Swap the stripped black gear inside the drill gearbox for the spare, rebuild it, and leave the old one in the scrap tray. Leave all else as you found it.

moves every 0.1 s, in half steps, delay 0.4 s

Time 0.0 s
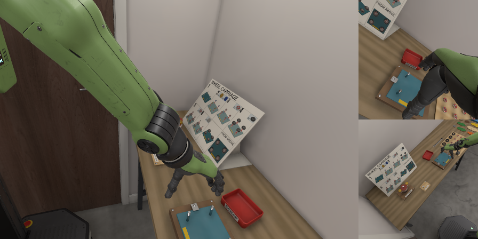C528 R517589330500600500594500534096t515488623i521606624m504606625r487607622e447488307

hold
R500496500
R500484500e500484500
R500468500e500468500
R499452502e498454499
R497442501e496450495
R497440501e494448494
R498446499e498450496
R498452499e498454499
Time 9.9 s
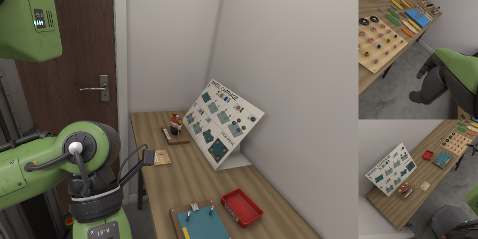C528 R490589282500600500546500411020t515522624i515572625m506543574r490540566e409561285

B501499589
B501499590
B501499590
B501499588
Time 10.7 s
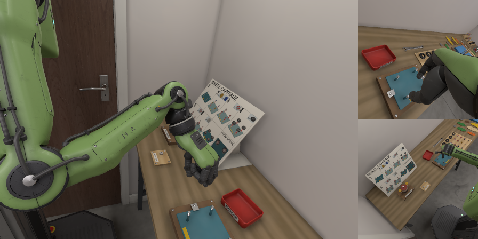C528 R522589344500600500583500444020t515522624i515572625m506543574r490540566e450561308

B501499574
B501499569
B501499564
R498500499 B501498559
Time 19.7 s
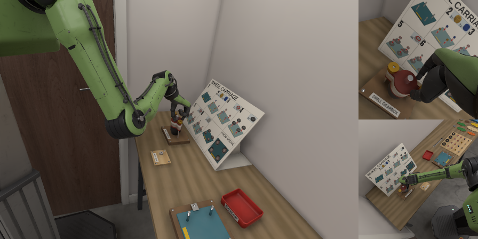C528 R510603447500600500590500543014t515526624i515568625m506543574r490540566e469566364

R451502496500474500500t492509499
R456502534500468500500t499502500
R481500563500476500500t500499500
R508500568
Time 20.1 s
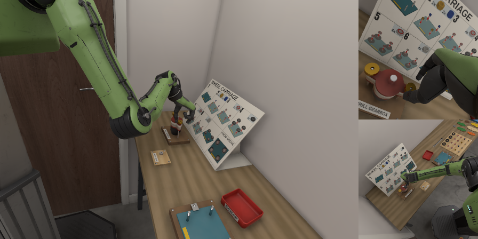C528 R514603439500600500596500528021t520520625i515568626m506543574r490540566e473563359

R535500539499508502500i502489499
R552498498500524500500i500497499
R543498458500530500500i500500499
R519500437500526500500
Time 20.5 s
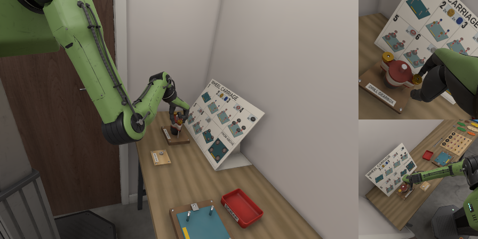C528 R508603441500600500590500544018t514527625i514576626m506543574r490540566e468566359

R485502440498510499500t491506499i500501500
R460502458498490499500t486510499
R452500499500474500500t493508499
R455502536500468500500t499501500
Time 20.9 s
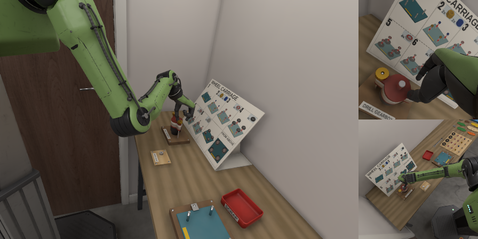C528 R515602445500600501594500533019t524521625i515567625m506543574r490540566e472565364

R482500561500476500500t501499500
R509500566
R536500538500508500500i502489499
R552500498500524500500i500497500
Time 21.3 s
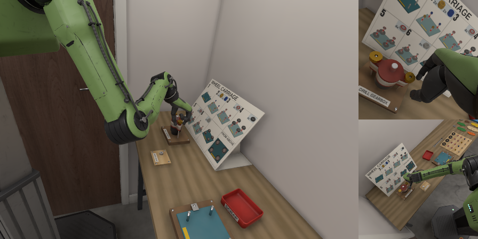C528 R509603436500600500594500535014t514527624i515568625m506544574r490540566e471564355

R543500458502530501500i499500500
R521500438500528500500i499501500
R499502443t491506499
R487502460t486511499
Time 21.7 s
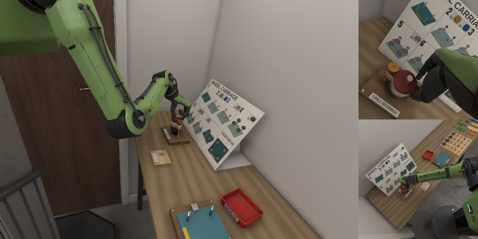C528 R510603447500600500590500543015t515526624i516568625m506543574r490540566e469566364

R489502479t492510498
R493502496500498500500t499502499
Rt501499500
hold
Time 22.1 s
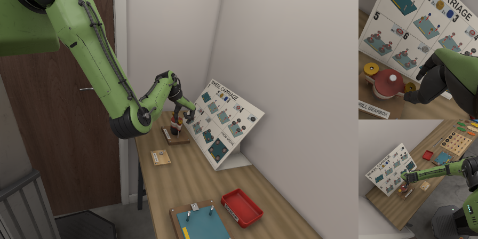C528 R515603439500600500596500526021t519519625i515568625m506543574r490540566e473563359

hold
hold
R487500495500494500500
R473500498500488500500
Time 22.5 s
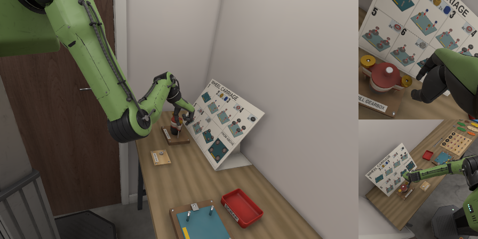C528 R514603436500600500596500527013t514527624i515568625m506543574r490540566e473563357

R462500517500478500500
R462500540500470500500
R485500556500476500500
R511500563i502490499
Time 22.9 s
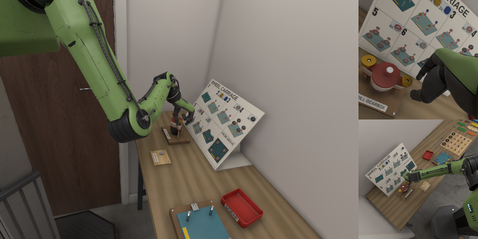C528 R513603436500600500596500528014t514526624i515568625m506543574r490540566e472563356

R536500538500510500500i502488499
R551500500500524500500i501497500
R543500458500530500500
R521500438500528500500t499501500i500501500
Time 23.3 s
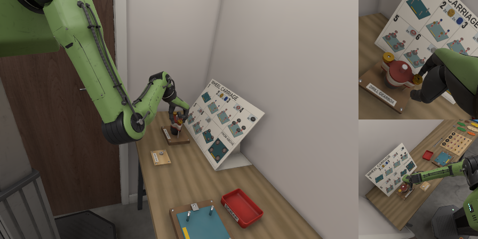C528 R508603441500600500590500544019t514526624i513577626m506543574r490540566e468566359

R487502439498510499500t491506499i499501500
R462502459498490499500t489512499
R451500501500474500500t495507499
R454500538500468500500t499501500
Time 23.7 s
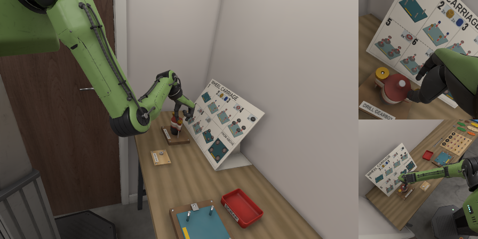C528 R515603444500600501595500532020t523521625i516567625m506543574r490540566e472565364

R482500561500476500500t500499500
R510500564i502491499
R537502536500508500500t501499500i502488499
R552500498500524500500i501497499
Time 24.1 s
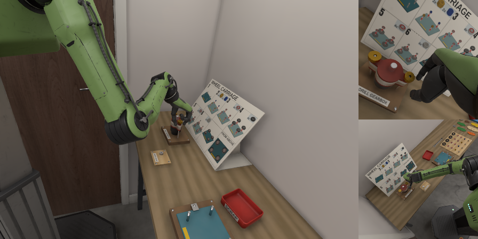C528 R510603436500600500594500535014t514527624i515567625m506543574r490540566e471563355

R542498460500530500500
R518498439500528500500i499502500
R486502441498510499500t490507499
R463502461498490499500t489513499
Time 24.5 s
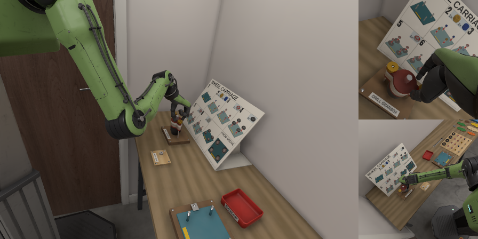C528 R510603447500600500591500542014t514526624i515567625m506543574r490540566e469566364

R451502501500474500500t496507499
R454500538500468500500t500501500
R481500559500476500500t501499500
R510500564i502491499
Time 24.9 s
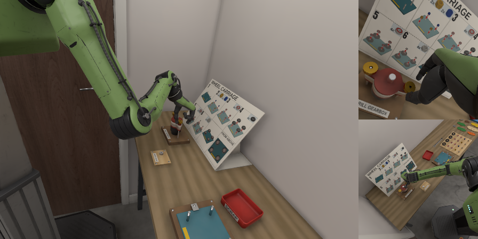C528 R514603438500600500596500527019t517521625i515568625m506544574r490540566e473563359

R537500536500508500500t501499500i502489499
R552498498500524500500i501497500
R542500460500530500500
R519500437500528500500
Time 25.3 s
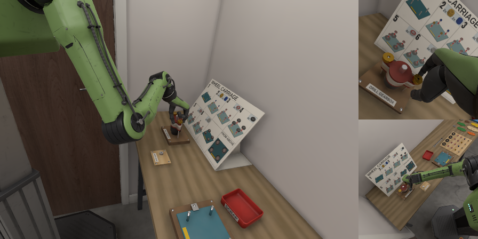C528 R508603441500600500590500543018t514527624i513576626m506543574r490540566e468566359

R486502441498510499500t490506499i499501500
R462504459498490499500t486511499
R452502499500474500500
R455500536500468500500t500501500
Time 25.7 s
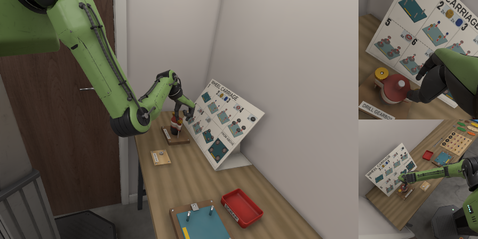C528 R515602444500600501595500532020t524521625i516567625m506543574r490540566e472565364

R482500561500476500500
R509500566i502492499
R537500536500508500500t501499500i502489499
R552498498500524500500i501497500
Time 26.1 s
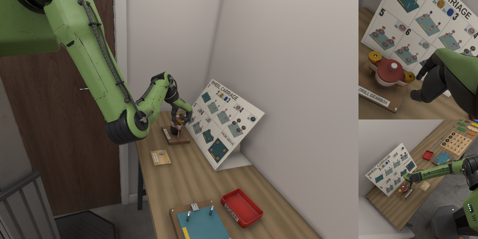C528 R510603436500600500594500535014t513527624i515568625m506543574r490540566e471563355

R543498458500530500500
R519500437500528500500i499501500
R485502440498510499500t490507499
R461502460498490499500t487513498
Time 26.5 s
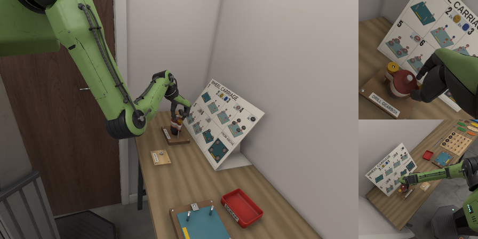C528 R510603447500600500591500542015t514526624i515568625m506543574r490540566e469566364

R451502501500474500500t495507499
R454502538500468500500t500501500
R483500560500476500500t501499500
R510500564i502491499
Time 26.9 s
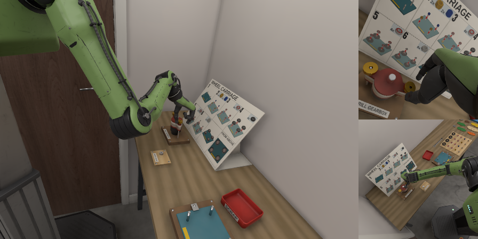C528 R514602438500600500596500527020t518521625i515568625m506543574r490540566e473563359

R537500536499508502500t501499500i502489499
R552500498500524500500i501497499
R543498458500530500500
R521500438500528500500i499501500
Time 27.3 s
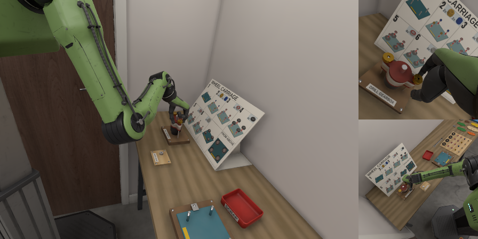C528 R508602441500600500590500543018t514527624i513576626m506543574r490540566e468566359

R500502442t490506499
R487504460t486512499
R488502481500498500500t494509498
Rt499502500
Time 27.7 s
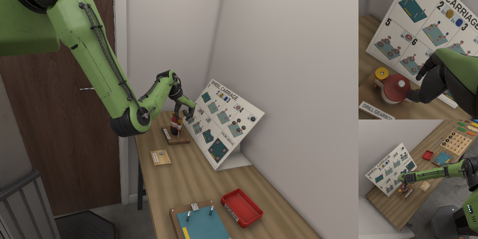C528 R515602444500600501595500532019t524521625i516567625m506543574r490540566e472565364

Rt501499500
hold
hold
Rt501499500
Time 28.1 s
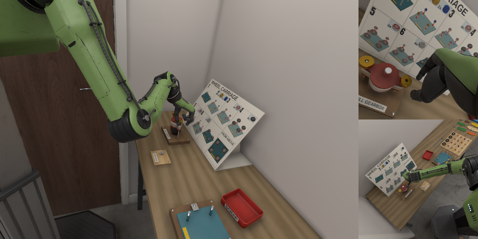C528 R514603435500600500597500526013t513527624i515568625m506543574r490540566e473563357

R493500500500496500500
R479500499500492500500
R466498510500482500500
R460498532500470500500
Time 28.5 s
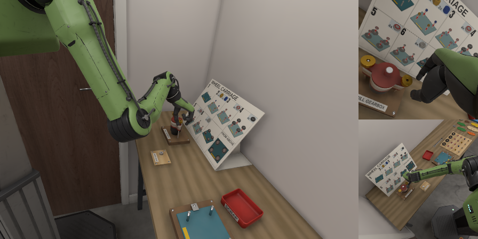C528 R513603436500600500597500526014t514526624i515568625m506543574r490540566e473563356

R474500552500472500500
R499500564502482501500i501494499
R524502549500500500500i502488499
R545500518500516500500
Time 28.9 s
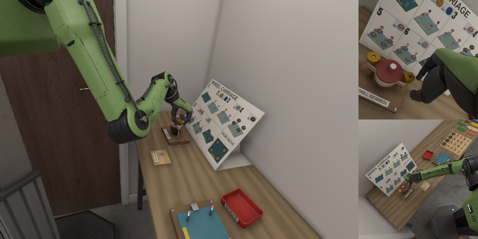C528 R510603436500600500595500532015t515526624i515568625m506543574r490540566e471563355

R550498479500528500500i500499500
R535498446500532500500
R503500437i500501500
R471502448498500499500t490508499
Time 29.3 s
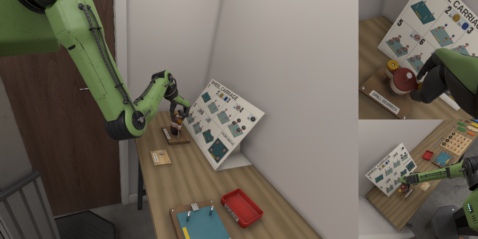C528 R509603446500600500590500543015t515526624i515568625m506543574r490540566e469566364

R455502478500480500500t488513498
R449502519500468500500t497504500
R467500552500470500500t499500500
R497498568502482501500
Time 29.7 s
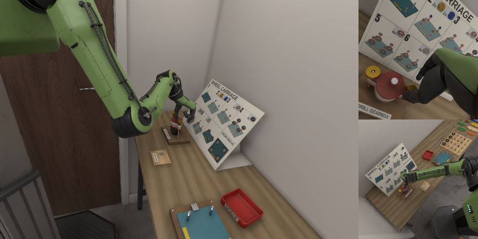C528 R515602440499600500596501526024t523516625i515567625m506543574r490540566e473563361

R524502554500500500500t501499500i502488499
R547500519500516500500
R549500476500528500500i500499500
R534500443500532500500
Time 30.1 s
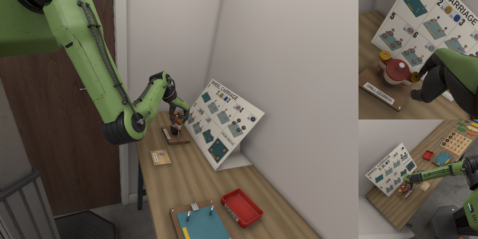C528 R508602440500600500591500542019t514527624i513578626m506543574r490540566e469565358

R503500437
R470502445498500499500t490506500
R454502475500480500500t488512499
R450502517500468500500t496504499
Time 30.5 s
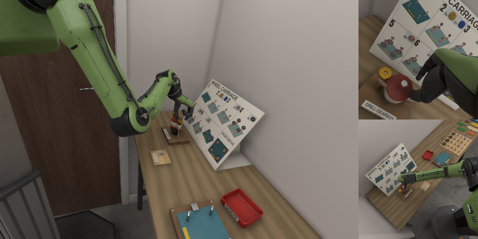C528 R514602446500600500594500535018t520523625i515567625m506543574r490540566e471565365

R467500552500470500500t499501500
R497498568500482500500t501499500
R523502556499498502500t501499500i502488499
R546500520500516500500
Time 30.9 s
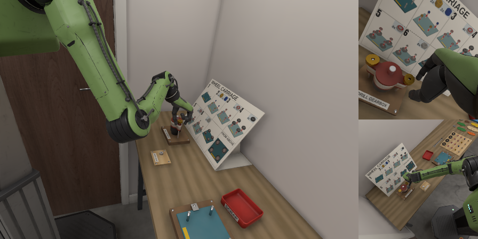C528 R511602436500600500595500531015t516526625i515568625m506543574r490540566e471563355

R549500476502528501500i500499500
R534500443500532500500
R505502440
R478504459498500499500t490504500
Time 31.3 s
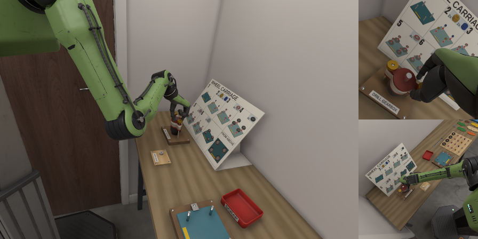C528 R509602446500600500590500543015t515526624i515568626m506543574r490540566e469566364

R475504487503488499500t488511499
R484504516503490502500t496504499
R494502526503494502500t499501500
R495500520
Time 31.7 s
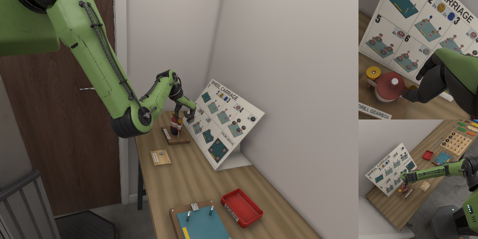C528 R515602440499600500596501527024t525516625i515567626m506543574r490540566e473563361

Rt501499500
hold
Rt500506500i500495500
Rt500505500
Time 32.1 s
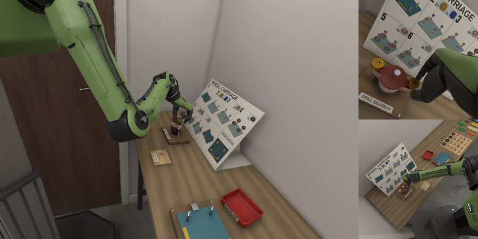C528 R512603441499600502595500532014t514527624i515567626m506543574r490540566e471564359

Rt500505500i500494500
Rt501505499i501495499
Rt502513496i502487496m500500498r500500498
Rt503521493i504479492m500500497r500500497
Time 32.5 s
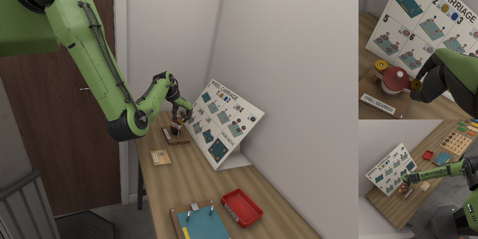C528 R511603441499600503595500533013t515527624i515566626m506543574r490540566e471565360

R501498503497496498500t502517495i502484495m500500497r500500497
R499496502492488498500t501510497i501491497m500500497r500500497
R498494503490486497500m500500497r500500497
R499492502m500500497
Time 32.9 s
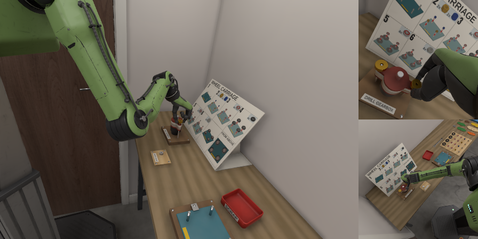C528 R511603441499600503595500533010t515529625i515563626m506543574r490540565e471565360

R502492501498500499500m500500497r500501497
R500490500
R500488500502506501500m500500497r500501497
R500486500504510500500
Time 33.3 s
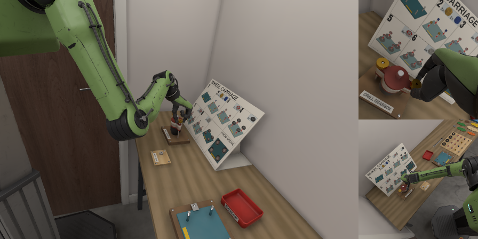C528 R511602441501600498592500538009t515529624i515563625m507544570r490540561e471565361

R500490500506512501500m500500497r500501498
hold
R498498499
Rm500501499r500501499
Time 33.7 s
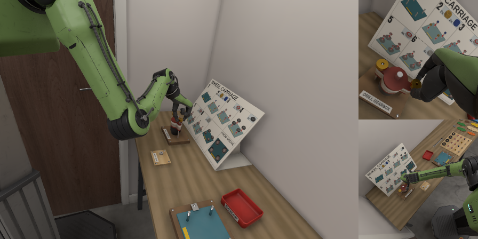C528 R511600441501600498593500537009t515529624i515563625m507544566r490541558e471565361

hold
hold
hold
hold
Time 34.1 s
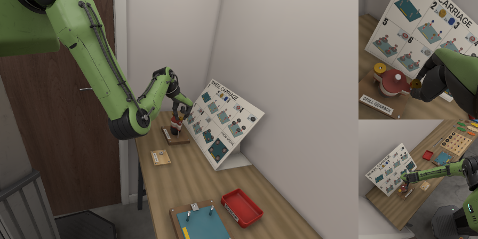C528 R511599441500600500595500533009t515529624i515563625m507544564r490542556e472564361

hold
R482500499500492500500
R465500496500486500500
R445502491500478500500
R433504488500470500500
R426514488500466500500
R427526489499464502500
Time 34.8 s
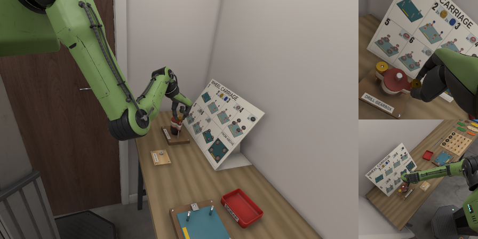C528 R509599441500600500593500536010t515529624i515563625m507545563r490543555e471564361

R437546493499464502500
R446566493500466500500
R461584495500472500500
R474592496500478500500t501511497i502489496
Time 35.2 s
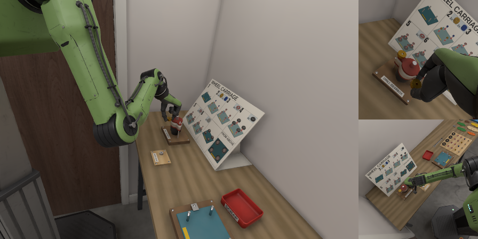C528 R496601439500600500584500554010t515529624i515563625m507545563r490543555e465566354

R484582500500484500500t501514497i502486496
R488564500502490501500t501516495i502484495
R495544501502494501500t502518494i503482494
R498530499t501511497i502489497
